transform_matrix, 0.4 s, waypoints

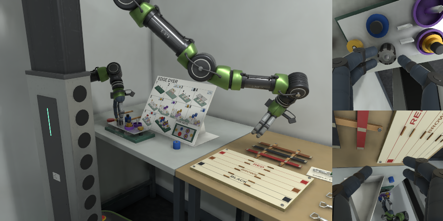R 301 -669 115, -29 48 -83, -95 -22 21, 51, tips 0 -35 145, 12 33 146, -12 33 147. L 214 4 87, 1 3 -100, -54 -84 -4, 33, tips 0 25 145, 12 -25 146, -12 -25 146. Base. Camera -750 -937 500, 80 54 -28, 56 -83 -1
right matrix: 0.078 -0.954 -0.290 0.301 -0.849 -0.216 0.482 -0.669 -0.522 0.209 -0.827 0.115; gripper: 0.051; thumb: 0.000 -0.035 0.145; index: 0.012 0.033 0.146; middle: -0.012 0.033 0.147
left matrix: 0.844 -0.536 0.014 0.214 -0.537 -0.843 0.033 0.004 -0.006 -0.036 -0.999 0.087; gripper: 0.033; thumb: 0.000 0.025 0.145; index: 0.012 -0.025 0.146; middle: -0.012 -0.025 0.146
base: 0.000 0.000 0.000

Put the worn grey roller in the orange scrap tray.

right matrix: 0.077 -0.954 -0.290 0.301 -0.849 -0.216 0.482 -0.668 -0.523 0.209 -0.826 0.115; thumb: 0.000 -0.034 0.145; index: 0.012 0.034 0.147
left matrix: 0.843 -0.537 0.015 0.214 -0.537 -0.843 0.030 0.004 -0.004 -0.033 -0.999 0.071; gripper: 0.037; thumb: 0.000 0.027 0.145; index: 0.012 -0.027 0.147; middle: -0.012 -0.026 0.146
